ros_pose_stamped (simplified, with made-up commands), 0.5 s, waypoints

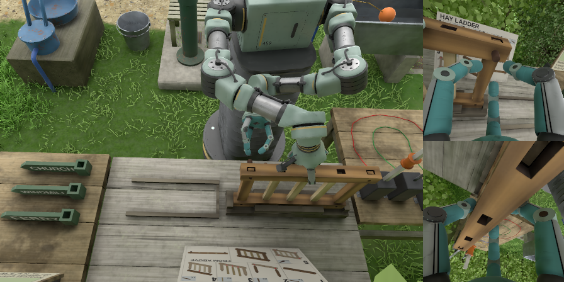R 623 -28 1065, 7 31 -95, -99 17 -2, 44, tips 0 -37 147, 24 13 145, -22 14 145. L 528 -184 1054, 94 -31 -17, -9 -68 73, 36, tips 0 25 147, 24 -14 147, -22 -12 147. Base. Camera 948 -395 1849, -50 9 -86, 13 99 3
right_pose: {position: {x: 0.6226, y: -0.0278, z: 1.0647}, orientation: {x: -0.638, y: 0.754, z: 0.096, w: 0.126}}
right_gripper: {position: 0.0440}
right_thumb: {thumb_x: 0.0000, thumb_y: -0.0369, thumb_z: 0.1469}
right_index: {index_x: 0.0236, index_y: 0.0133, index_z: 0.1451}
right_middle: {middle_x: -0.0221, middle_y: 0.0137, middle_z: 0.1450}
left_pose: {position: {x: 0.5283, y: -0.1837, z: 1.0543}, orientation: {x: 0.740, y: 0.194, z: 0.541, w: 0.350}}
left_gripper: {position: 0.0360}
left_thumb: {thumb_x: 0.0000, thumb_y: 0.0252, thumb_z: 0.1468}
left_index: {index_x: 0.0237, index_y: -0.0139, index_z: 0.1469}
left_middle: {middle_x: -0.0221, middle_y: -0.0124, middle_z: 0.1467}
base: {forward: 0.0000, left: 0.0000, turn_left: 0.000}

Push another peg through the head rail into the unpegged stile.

right_pose: {position: {x: 0.6228, y: -0.0281, z: 1.0656}, orientation: {x: -0.638, y: 0.754, z: 0.096, w: 0.127}}
right_gripper: {position: 0.0289}
right_thumb: {thumb_x: 0.0000, thumb_y: -0.0187, thumb_z: 0.1413}
right_index: {index_x: 0.0216, index_y: 0.0039, index_z: 0.1430}
right_middle: {middle_x: -0.0212, middle_y: 0.0022, middle_z: 0.1424}
left_pose: {position: {x: 0.5078, y: -0.1266, z: 1.0011}, orientation: {x: 0.621, y: 0.560, z: 0.382, w: 0.393}}
left_gripper: {position: 0.0349}
left_thumb: {thumb_x: 0.0000, thumb_y: 0.0258, thumb_z: 0.1467}
left_index: {index_x: 0.0220, index_y: -0.0129, index_z: 0.1464}
left_middle: {middle_x: -0.0221, middle_y: -0.0126, middle_z: 0.1467}
base: {forward: 0.0000, left: 0.0001, turn_left: 0.000}
